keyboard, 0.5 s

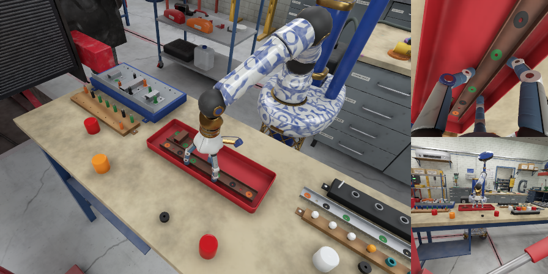R 34 625 494, -1 100 1, -59 0 -81, 82, tips 0 -18 150, 53 33 151, -56 34 150. Base. Camera 611, 3 71 70, 100 -5 0

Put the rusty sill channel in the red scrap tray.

> f3 thumb 0 -15 3 index 3 7 1 middle 0 4 1
